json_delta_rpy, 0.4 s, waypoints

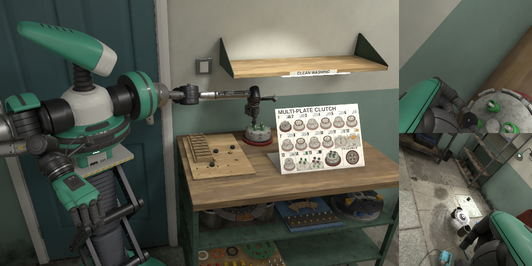R 486 -203 278, 13 2 -99, 97 21 13, 5, tips 15 32 125, 16 61 126, 7 43 74, -10 40 66, -21 39 59. L 108 869 102, -1 0 -100, 66 -75 0, 8, tips 18 -30 124, 15 -63 125, 7 -43 72, -10 -40 63, -21 -39 57. Base. Camera 1076 -389 801, -67 59 -44, 66 75 0

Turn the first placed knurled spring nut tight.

{"right": {"position": {"x": -0.5, "y": 0.1, "z": 0.3}, "grip": 0.06, "thumb": {"thumb_x": -0.1, "thumb_y": 0.1, "thumb_z": 0.0}, "index": {"index_x": 0.6, "index_y": 0.1, "index_z": 0.0}, "middle": {"middle_x": 0.0, "middle_y": 0.0, "middle_z": 0.1}, "ring": {"ring_x": -0.1, "ring_y": 0.0, "ring_z": -0.2}, "little": {"little_x": 0.3, "little_y": 0.0, "little_z": 0.0}}, "left": {"position": {"x": 0.4, "y": 2.0, "z": 0.9}, "rotation": {"roll": -0.2, "pitch": -0.1, "yaw": -31.0}, "grip": 0.00, "thumb": {"thumb_x": -2.5, "thumb_y": -25.0, "thumb_z": -9.0}, "index": {"index_x": 4.1, "index_y": 23.1, "index_z": -9.6}, "middle": {"middle_x": 0.0, "middle_y": -0.1, "middle_z": -3.9}, "ring": {"ring_x": 0.1, "ring_y": 0.0, "ring_z": -4.4}, "little": {"little_x": 0.1, "little_y": -0.2, "little_z": -2.8}}, "base": {"forward": 0.2, "left": 0.2, "turn_left": -0.1}}
